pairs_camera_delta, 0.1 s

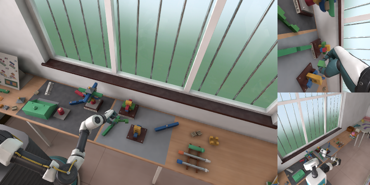R -162 196 1230, 61 49 62, -1 -78 63, 10, tips 15 28 124, 15 62 126, 7 45 63, -10 43 56, -22 41 51. Base. Camera 1228, 4 -64 -77

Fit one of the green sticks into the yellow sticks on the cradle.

position x=+60 y=-9 z=-9 rotation rx=-0.3 ry=+4.8 rz=+5.9 grip=-10 thumb thumb_x=+2 thumb_y=+13 thumb_z=-4 index index_x=+2 index_y=-13 index_z=-4 middle middle_x=+0 middle_y=+0 middle_z=+0 ring ring_x=+0 ring_y=+0 ring_z=+0 little little_x=+1 little_y=-1 little_z=+0 | base forward=+0 left=+0 turn_left=+0.0
